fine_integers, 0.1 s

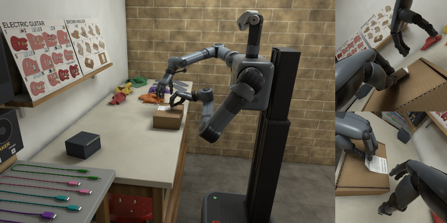R 521 -204 974, -1 -4 -100, 52 85 -4, 83, tips 17 -3 123, 28 97 125, 6 97 125, -17 97 121. L 465 -96 948, 65 0 -76, -76 -1 -65, 0, tips 17 -38 123, 24 -50 124, 6 -50 125, -13 -47 120. Base. Camera 292 1338 1465, 13 -92 -37, -99 -15 2
52102,-20408,97364,-8495,-30211,684,8324,1703,-311,12342,2812,9657,12505,560,9669,12498,-1706,9677,12104,46464,-9564,94828,-18199,18060,-6641,0,1666,-3814,12349,2377,-5036,12441,560,-5030,12488,-1258,-4709,12046,0,0,0

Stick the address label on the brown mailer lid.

52118,-20401,97361,-8496,-30212,683,8339,1692,-378,12368,2780,9674,12502,560,9606,12522,-1688,9676,12107,46475,-9583,94847,-18201,18065,-6637,0,1864,-5125,11880,2298,-4377,12183,560,-4541,12250,-1279,-4753,12013,0,0,3
